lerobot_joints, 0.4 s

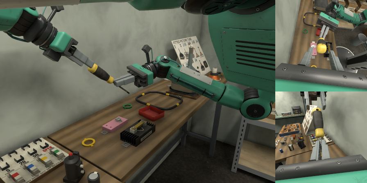R joints 18 1 -35 97 -102 59 -68, 493 175 191, -1 99 -14, 99 2 12, 5. L joints 65 82 -74 117 126 -54 -59, 479 294 281, 10 -76 -65, -98 -19 7, 46. Torso joints 685. Camera -116 492 414, 78 -51 -35, -55 -83 0
{"right_j1.pos": 17.9, "right_j2.pos": 0.8, "right_j3.pos": -34.8, "right_j4.pos": 96.6, "right_j5.pos": -101.7, "right_j6.pos": 59.2, "right_j7.pos": -67.7, "right_grip.pos": 4, "left_j1.pos": 65.4, "left_j2.pos": 81.8, "left_j3.pos": -74.0, "left_j4.pos": 116.9, "left_j5.pos": 126.4, "left_j6.pos": -54.3, "left_j7.pos": -58.6, "left_grip.pos": 42, "t1.pos": 685.3}

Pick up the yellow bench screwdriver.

{"right_j1.pos": 17.8, "right_j2.pos": 0.9, "right_j3.pos": -34.8, "right_j4.pos": 96.8, "right_j5.pos": -101.7, "right_j6.pos": 59.2, "right_j7.pos": -67.7, "right_grip.pos": 0, "left_j1.pos": 62.7, "left_j2.pos": 76.0, "left_j3.pos": -76.0, "left_j4.pos": 118.1, "left_j5.pos": 119.4, "left_j6.pos": -47.9, "left_j7.pos": -53.7, "left_grip.pos": 42, "t1.pos": 685.4}
